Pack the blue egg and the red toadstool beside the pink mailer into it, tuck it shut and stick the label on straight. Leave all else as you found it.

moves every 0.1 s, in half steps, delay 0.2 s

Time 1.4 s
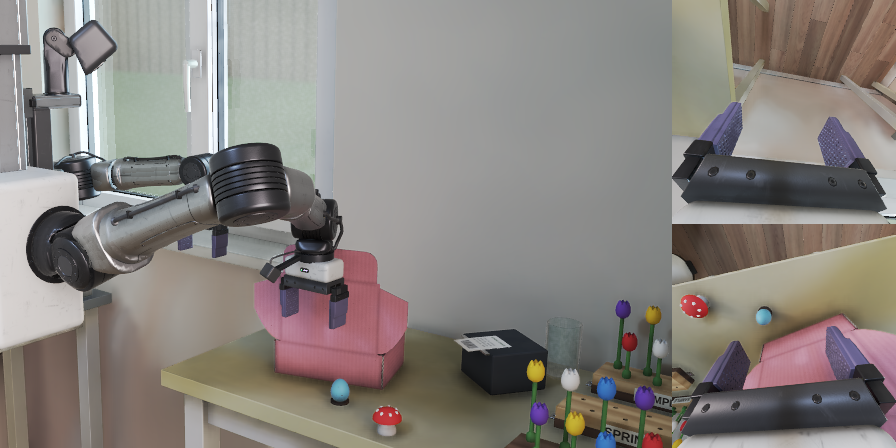C512 R493619614500600500419500559094e471546540 L428614715500600500419500559094e352578742

hold
R500498500 L500496500
R500490500e500490500 L500490500e500490500
R500478500e500478500 L500478500e500478500
R500468500e500466500 L500468500e500466500
R500460500e500460500 L500460500e500460500
R500452500e498454498 L500452500e500454500
R500448500e498454498 L500448500e500454500
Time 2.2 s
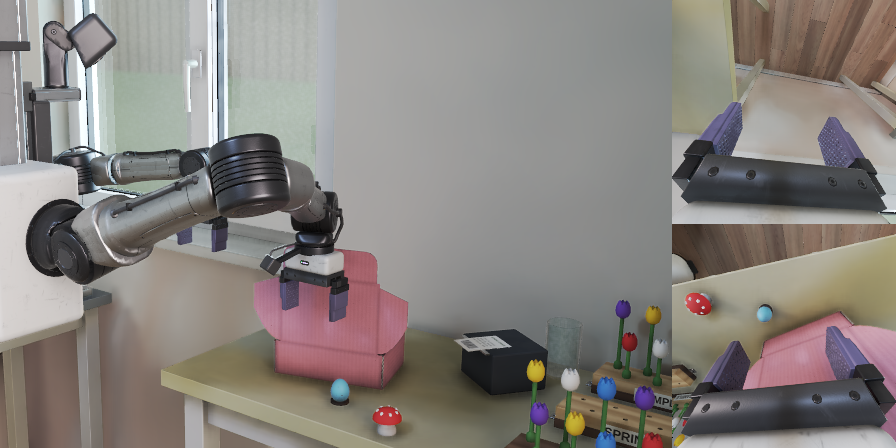C512 R493613614500600500419500559094e471539540 L428609715500600500419500559094e352572742

R500450500e498454498 L500450500e502454500
R500456500e500456500 L500456500e500456500
R500458500e500458500 L500458500e500456500
R500460500e500460500 L500460500e500460500
R500458500e500460500 L500458500e500460500
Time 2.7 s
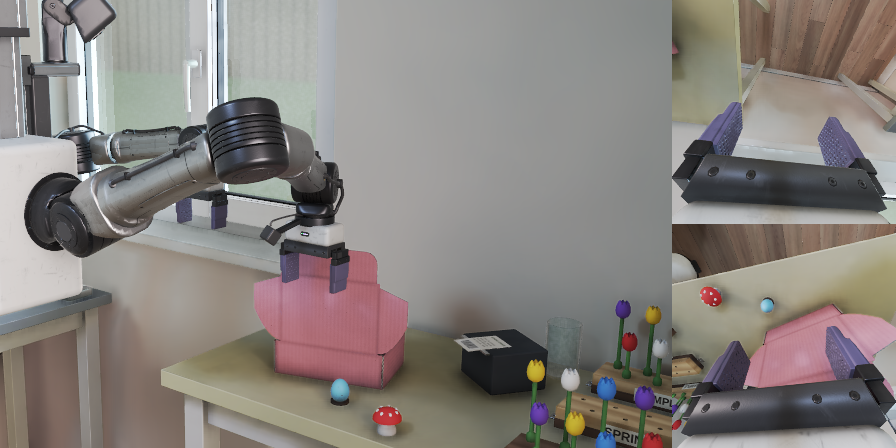C512 R493601614500600500419500559094e471527539 L428596715500600500419500559094e352560742

R500460500e500458500 L500460500e500460500
R500458500e500458500 L500458500e500458500
R500460500e500460500 L500460500e500460500
R500462500e500460500 L500462500e500460500
R500464500e502462500 L500464500e500462500
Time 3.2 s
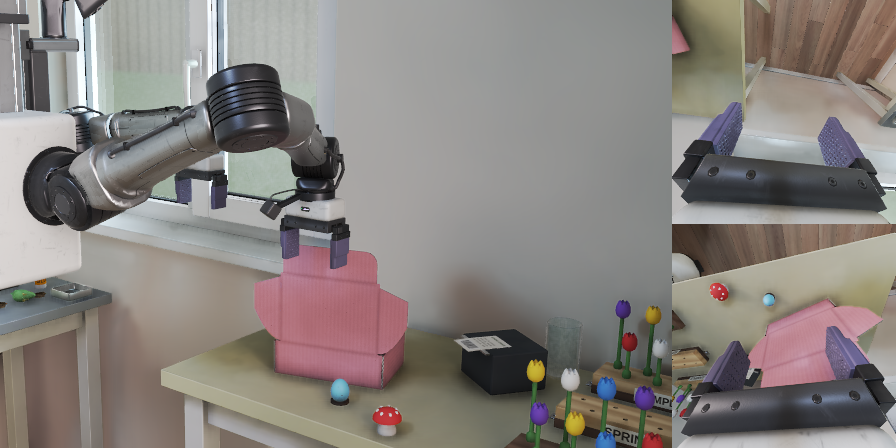C512 R493590614500600500419500559094e471517539 L428585715500600500419500559094e352549742

R500456500e500458500 L500456500e500458500
R500458500e500458500 L500458500e500458500
R500458500e500458500 L500458500e500456500
R500460500e502458500 L500460500e500458500
R500454500e500454500 L500454500e500456500
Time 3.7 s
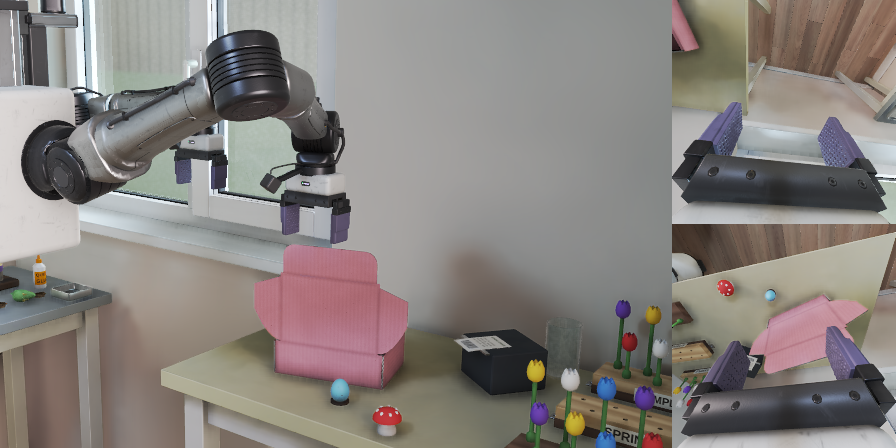C512 R493579614500600500419500559094e471506539 L428574715500600500419500559094e352538742

R500456500e500456500 L500456500e500456500
R500458500e500458500 L500458500e500456500
R500464500e502460502 L500462500e500460500
R500470500e504462501 L500470502e500464500
R500480500e504474501 L500482500e500476498
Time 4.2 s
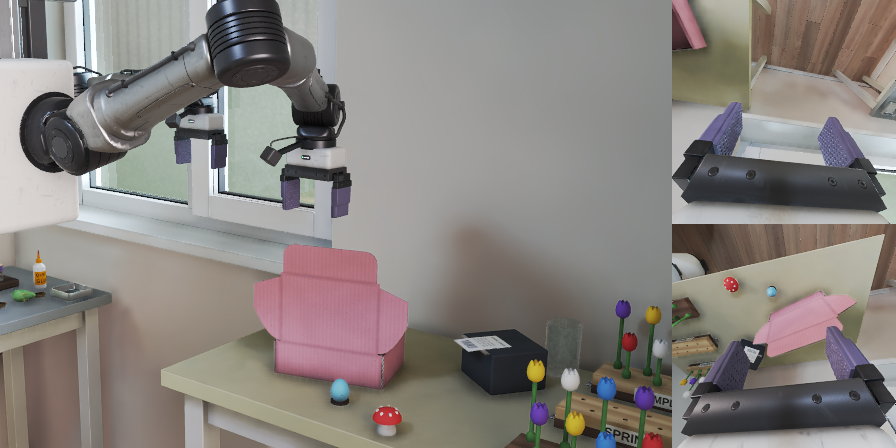C512 R493568614500600500419500559094e471494540 L428563715500600500419500559094e352527742

L500492500
hold
hold
hold
hold
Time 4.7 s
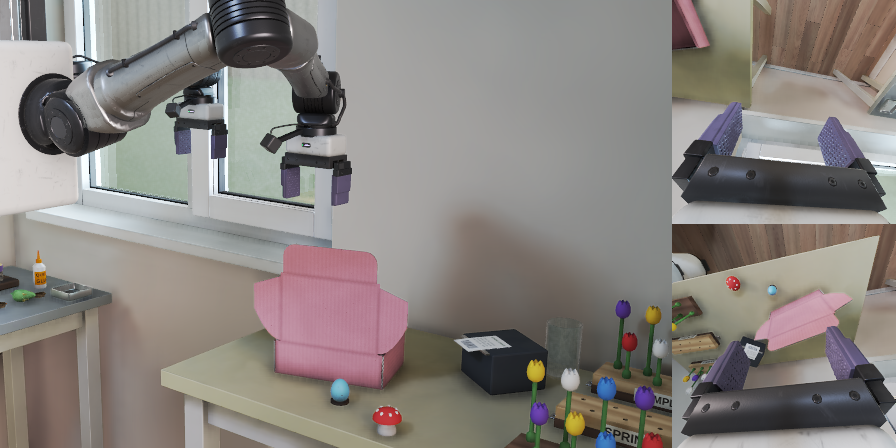C512 R493564614500600500419500559094e471491540 L428560715500600500419500559094e352524742

hold
R502500500500502500500
R504504497500510500500e501510496
R508510497502520502500e507530491
R512516496502532502500e510544484
R516522498502542502500e514556488
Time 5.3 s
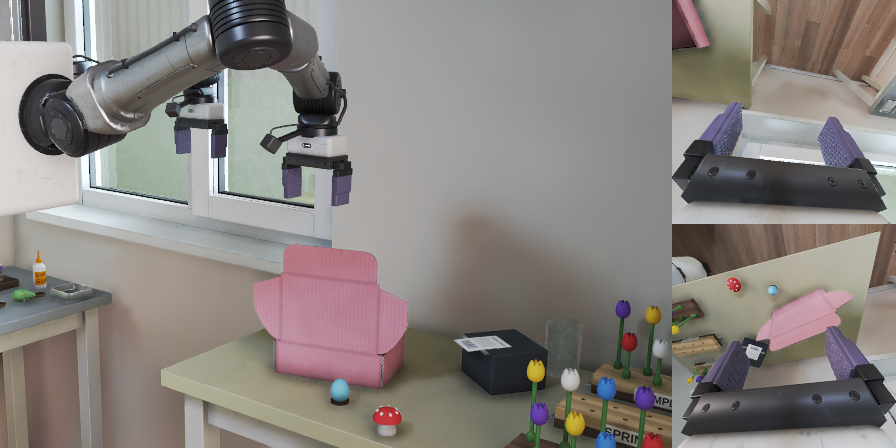C512 R493565613500600500423499564094e472494539 L428560715500600500419500559094e352524742

R516530502502548502500e516566487
R517534507503554504500e521578495
R516538514501558504500e525584502
R515540522498560502500e526584510
R511540531498560502500e527586520
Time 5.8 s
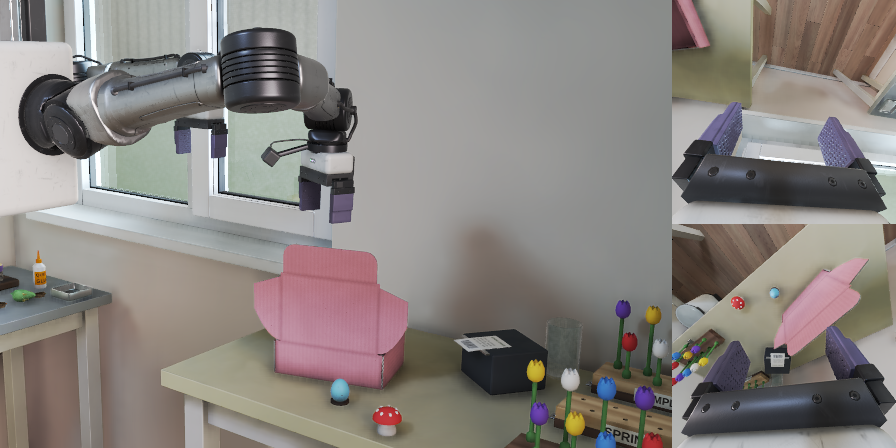C512 R498573614498600503459497591094e477512536 L429560715500600500419500559094e352523742

R510538539498558502500e529582528
R507534545498556500500
R505530548496552499500
R501522548496546499500e525554545
R501516546498538498500
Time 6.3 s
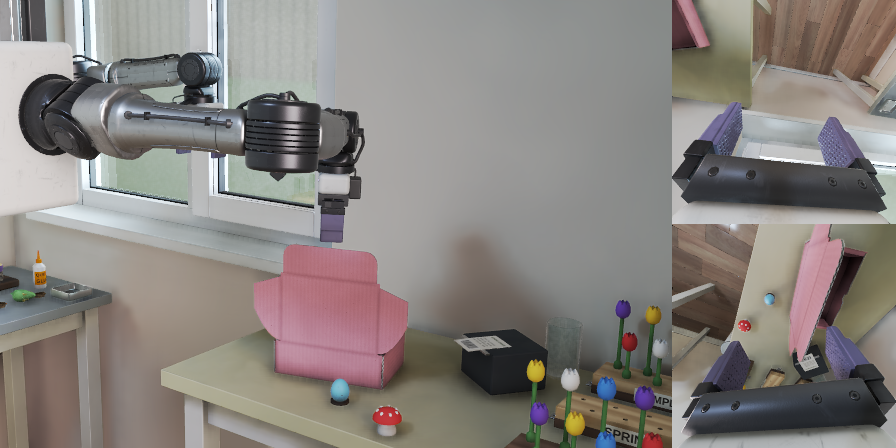C512 R500583625498600502510499600094e484533544 L428560715500600500419500559094e352524742

R500510540499530496500
R499510531497524496500
R499504520498514498500
R500500510500506500500
R500500502
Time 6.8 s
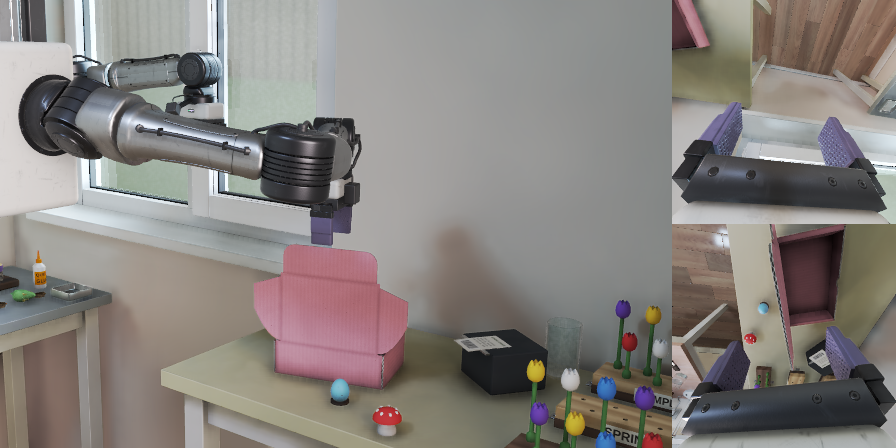C512 R500586634500600500535500594094e488541554 L428560715500600500419500559094e352524742

hold
hold
R500502500500500500460
R500512498500500500460
R498524498500500500460
R495540497500500500460
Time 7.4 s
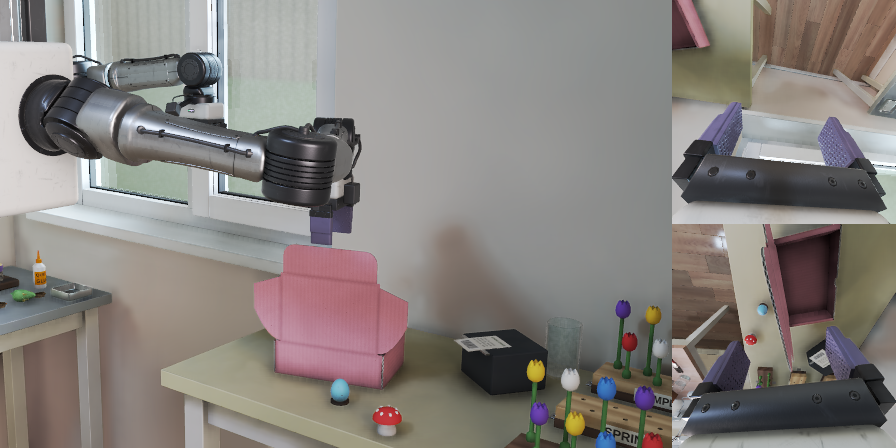C512 R500586634500600500535500594094e488541554 L429560715500600500419500559094e352524742

R495548497500500498460
R498544498500500498460
R498534500500500500460
R500518500500500500460
R500508500500500500460
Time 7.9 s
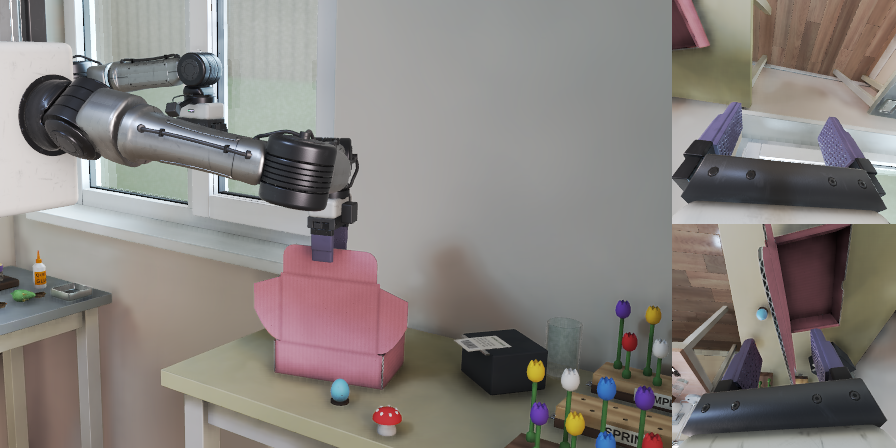C512 R499596634501600500535500594052e487544553 L428560715500600500419500559094e352524742

R502502500500500500461
hold
hold
hold
hold
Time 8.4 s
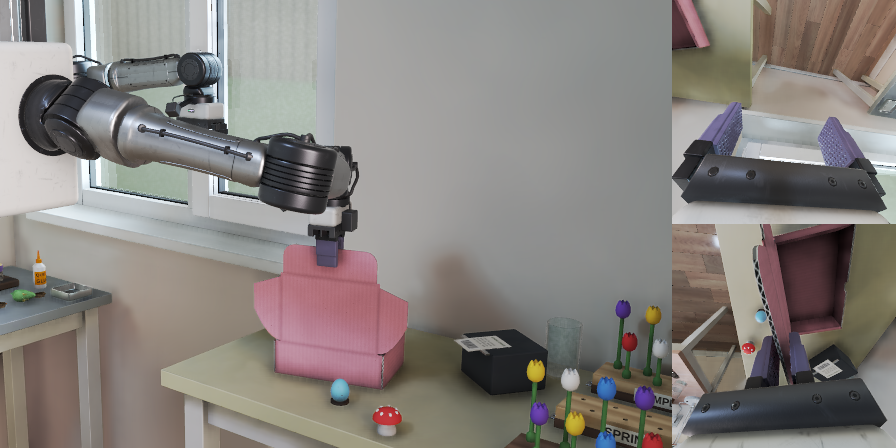C512 R500598634500600500535500594007e487544554 L428560715500600500419500559094e352524742

R500500500500498500500
R502500500500496500500
R508498499500486500500
R518498497500472500500
R528498496500454500500
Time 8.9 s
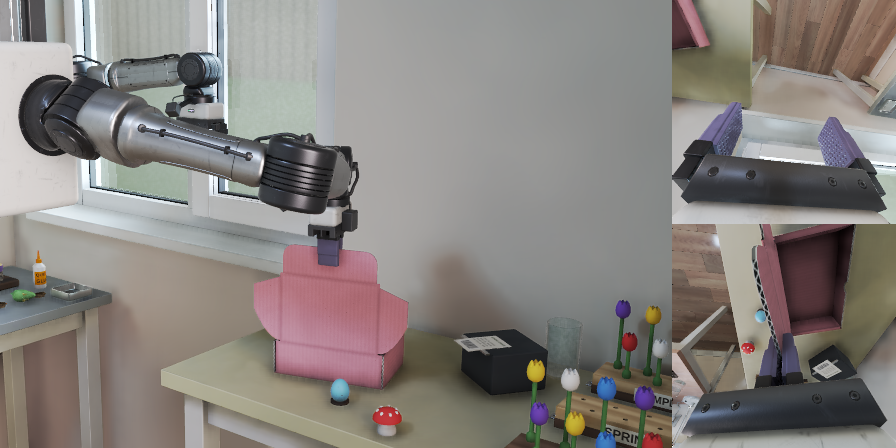C512 R500598634500600500533500594002e487544554 L428560715500600500419500559094e352524742

R536500497500442500500
R541500502500436500500
R541500506500434500500e506498515
R540500510500434500500e507502517
R539500514500434500500
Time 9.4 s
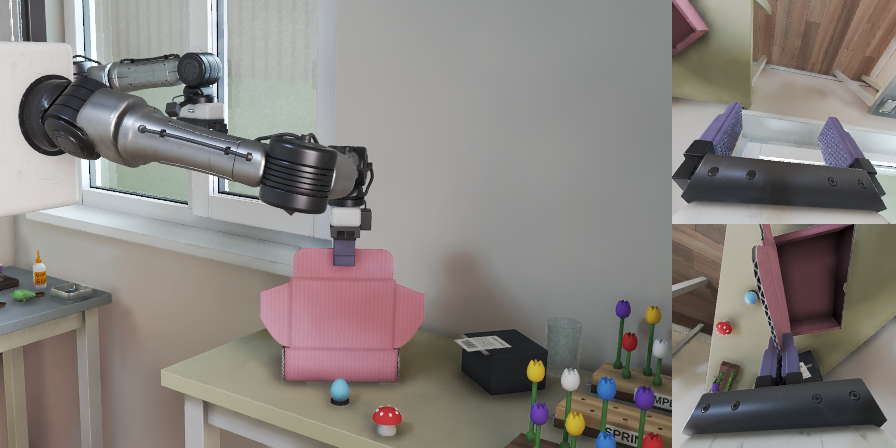C512 R507598633500600500493500600002e487544554 L428560715500600500419500559094e352524742

R536500521500432498500
R534500525500432498500
R531500528500432500500
R529500530500434500500
R524500535500432500500
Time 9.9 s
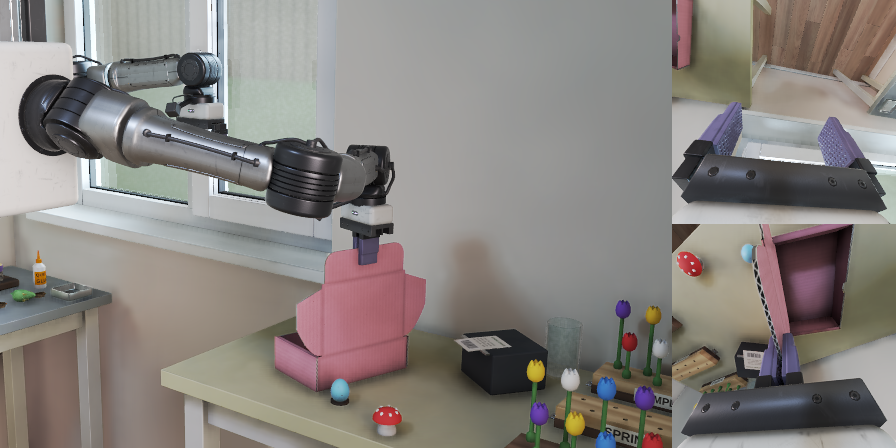C512 R518598638500600500433500574002e490548563 L428560715500600500419500559094e352524742

R520500537500434500500
R513498534500438500500
R511498531502446500533
R505500521500462500500
R502502514500478500500
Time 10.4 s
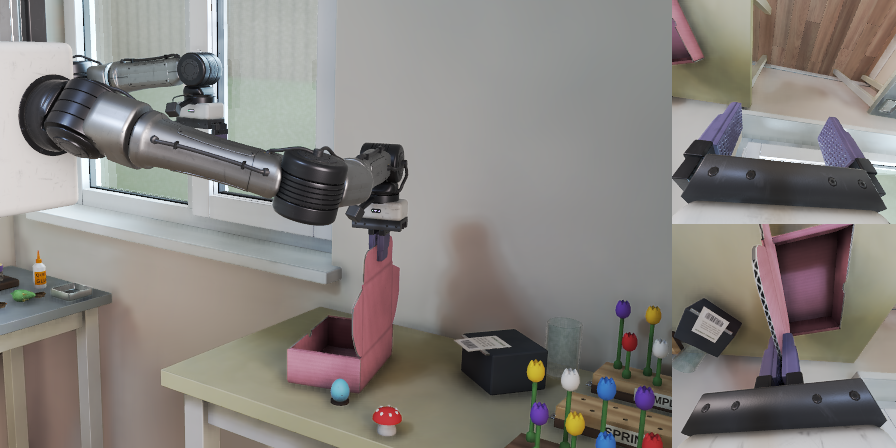C512 R523598646500600500404500529002e491551571 L428560715500600500419500559094e352524742

R501500506
hold
hold
hold
hold
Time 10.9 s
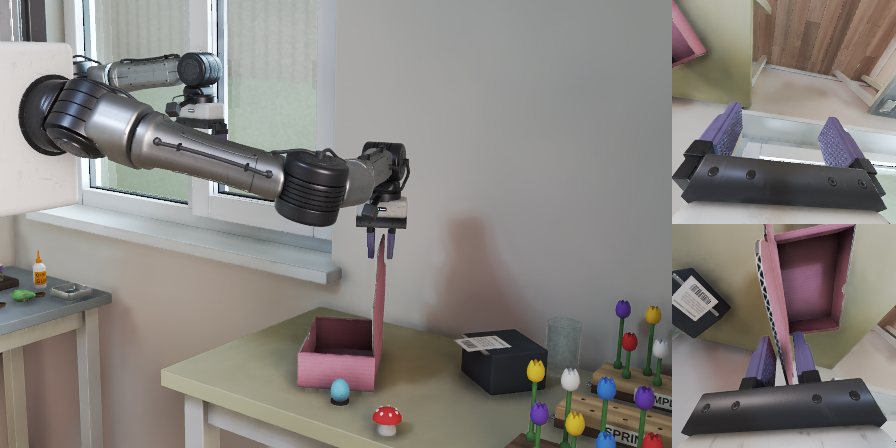C512 R524598649500600500400500510033e492552574 L428560715500600500419500559094e352524742

R500490500 L500500500500500500460
R500476500 L500500500500500500460
R501456496 L500500500500500500460
R500446486500502500536
R499452464500506500500
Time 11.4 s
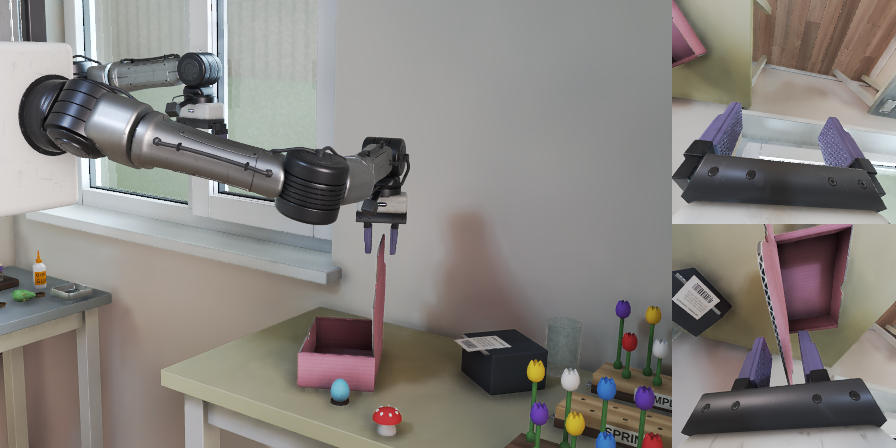C512 R524593649500600500401500510035e492551574 L428560715500600500419500559094e352524742

R495472438500510500500 L500500500500500500460
R493504412500514500500 L500500500500500500460
R492530396500516500500 L500500500500500500460
R494550392500516500500 L500500500500500500468
R494558396500516500500
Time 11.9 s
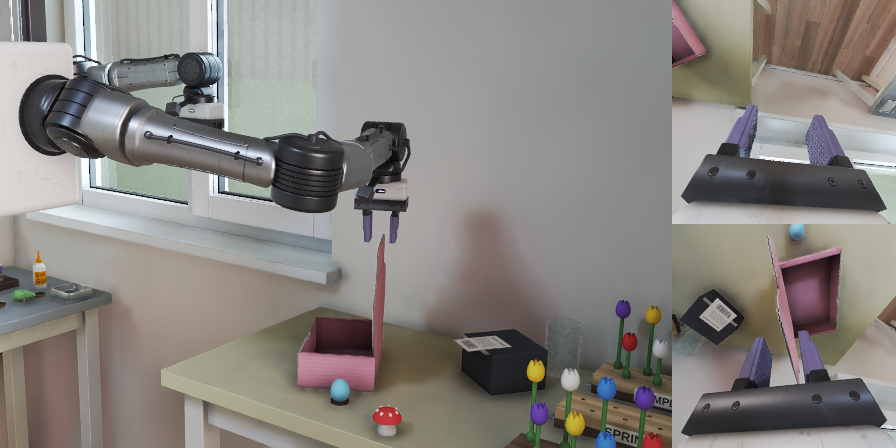C512 R523590632500600500402500520035e489542557 L429560715500600500419500559051e352524742

R497564399500516502500
R499570401500518502500
R499574403500518500500
R500576407500520500500
R505580410500522500500
